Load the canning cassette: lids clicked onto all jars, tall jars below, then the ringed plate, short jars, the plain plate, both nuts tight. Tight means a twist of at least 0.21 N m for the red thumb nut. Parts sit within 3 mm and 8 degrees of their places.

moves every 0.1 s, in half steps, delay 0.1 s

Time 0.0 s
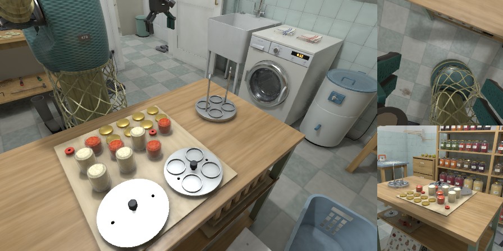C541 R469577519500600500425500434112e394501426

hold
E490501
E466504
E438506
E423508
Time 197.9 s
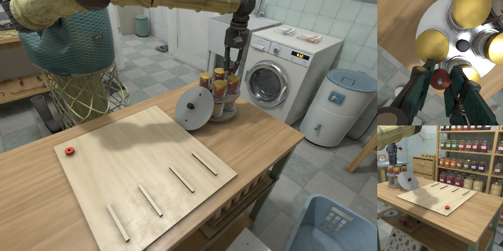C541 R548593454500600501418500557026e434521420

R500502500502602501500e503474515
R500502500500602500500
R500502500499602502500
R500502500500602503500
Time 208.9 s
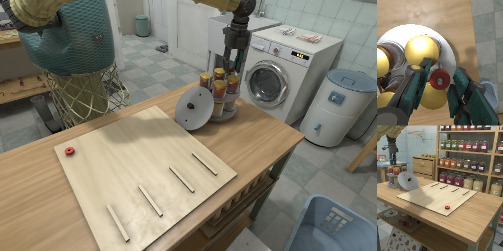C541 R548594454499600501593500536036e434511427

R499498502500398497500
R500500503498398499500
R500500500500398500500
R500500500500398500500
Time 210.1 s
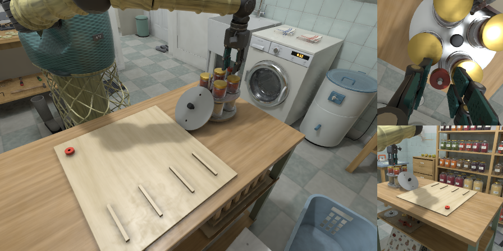C541 R548593454500600501410499544036e434526418

R500500500498398499500
R500500500500398500500
R500500500501398498500
R502500501501398498500
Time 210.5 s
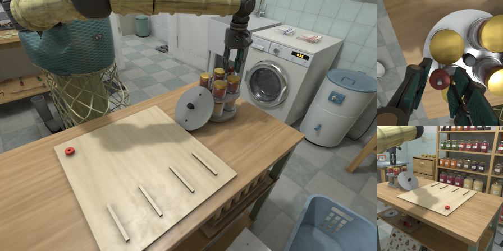C541 R548593454500600501405500469036e434530417

R500500500500410500500e500496503
R499500502498428499500
R500498503498454499500
R500500500500482500500
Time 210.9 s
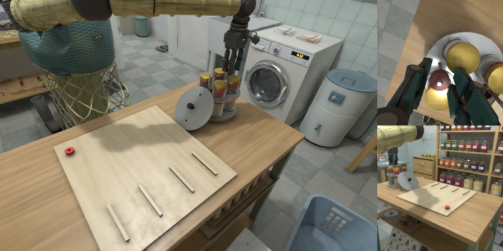C541 R548594454500600501440501420036e434530417

hold
R500500500500500500484
R499498502
hold
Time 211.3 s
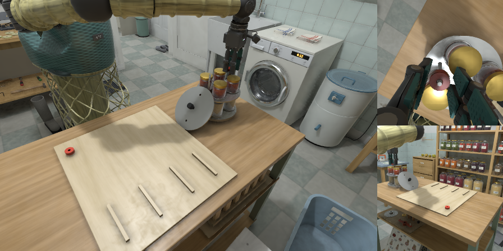C541 R548594454500600501444501417026e434530417

hold
hold
R500498500500528500500
R500498500500570500500
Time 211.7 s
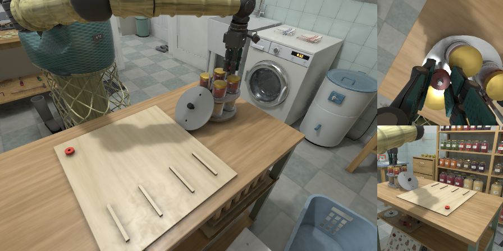C541 R548594454500600501437501422026e434530417

R500500500499594502500
R500500500500600503500
R500500500502602501500
R500500500499604502500
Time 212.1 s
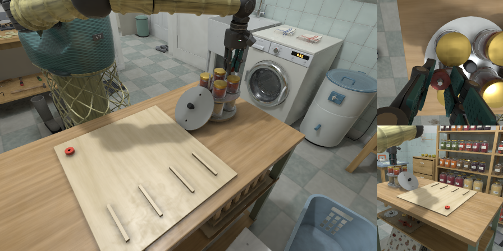C541 R548594454500600501401500485025e434527418

R500500500499604502500
R500500500500602503500e500474513
R500500500500602503500
R500500500499602502500
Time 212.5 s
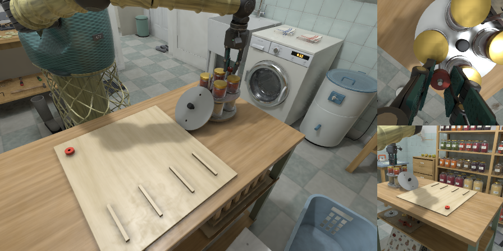C541 R548594454500600501419499558025e434522420

R500500500499602502500
R500500500500602503500
R500500500500602503500
R500500500499602502500
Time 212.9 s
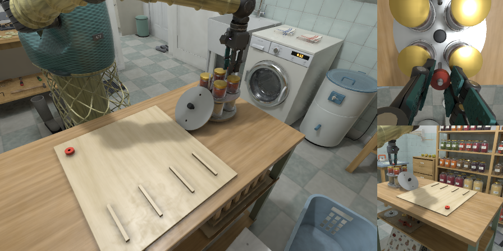C541 R548594454500600501482499598025e434517423

R500500500499604502500
R500500500502604501500
R500500500499602502500
R500500500499602502500
